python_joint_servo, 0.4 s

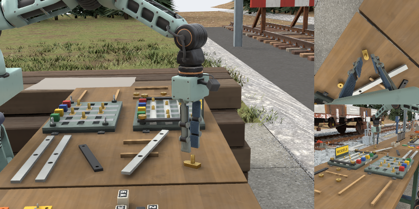R joints 6 68 -32 55 33 64 2, 648 -228 70, -1 -1 -100, -60 -80 1, 34. Torso joints 438. Base. Camera 544 -1312 439, 2 97 -24, 100 -2 -2
arm.servo_j([0.103, 1.193, -0.559, 0.966, 0.567, 1.118, 0.035])
arm.gripper.move(0.034)
torso.move(0.438)
base.move(0.000, 0.000, 0.000)

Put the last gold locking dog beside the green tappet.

arm.servo_j([0.108, 1.244, -0.551, 0.934, 0.573, 1.089, 0.056])
